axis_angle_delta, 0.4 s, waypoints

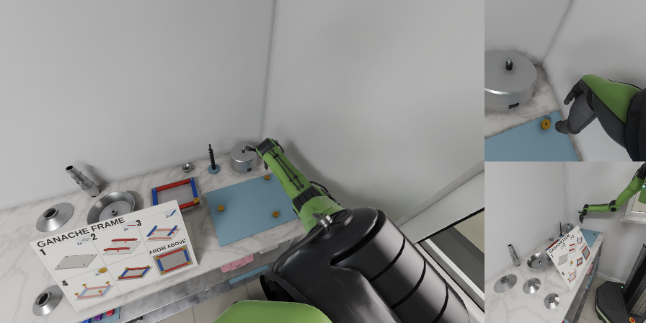R 519 -533 133, 0 0 -100, 40 -92 0, 25, tips 15 19 125, 15 75 125, 7 43 74, -10 40 66. Base. Head -38 48. Camera 112 -49 836, 53 -41 -74, -62 -79 0

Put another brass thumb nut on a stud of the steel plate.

position: -0.2 0.0 -7.3; rotation: -0.06 0.01 1.00 1.6; gripper: 2.5; thumb: 0.0 0.0 0.0; index: 0.0 0.0 0.0; middle: 0.0 0.0 0.0; ring: 0.0 0.0 0.0
base: 0.0 0.0 0.0
